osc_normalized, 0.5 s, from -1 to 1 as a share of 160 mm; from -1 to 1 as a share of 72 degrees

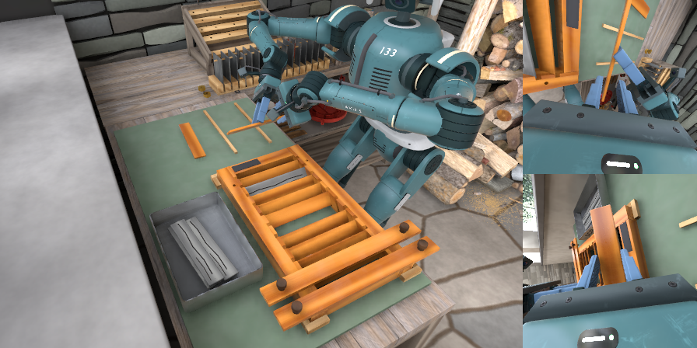R 478 -41 968, 57 57 -59, 0 -71 -70, 39. L 438 15 1007, 0 -70 -71, 1 -71 70, 26. Base. Camera 883 771 1544, -34 -67 -66, -89 46 0

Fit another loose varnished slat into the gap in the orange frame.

[0.000, 0.000, 0.000, 0.000, 0.000, 0.000, 1.00, -0.019, -0.045, -0.044, 0.000, 0.000, 0.000, 0.53, 0.000, 0.000, 0.000]
